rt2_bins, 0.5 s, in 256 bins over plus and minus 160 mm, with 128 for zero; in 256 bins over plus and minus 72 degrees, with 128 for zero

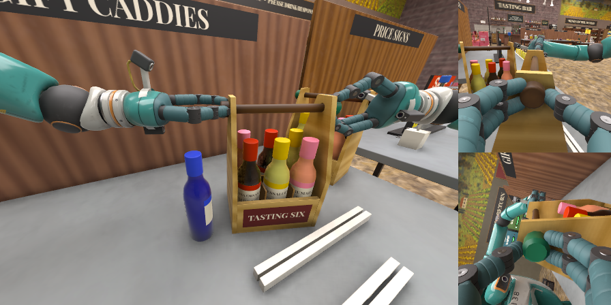R 449 -275 246, 10 100 1, 28 -2 -96, 20, tips 0 -19 144, 12 18 146, -12 18 146. L 470 -58 245, -9 -100 -2, -100 9 0, 17, tips 0 18 144, 12 -17 145, -12 -17 146. Base. Head -11 26. Camera 198 -18 293, 88 -18 -43, -20 -98 0

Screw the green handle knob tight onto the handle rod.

0 130 128 127 144 232 137 244 128 128 128 128 128 128 128 128 128 128 128 128 128 128 128 250 128 128 128 128 128 128 128 128 128 128 128 128 128 128
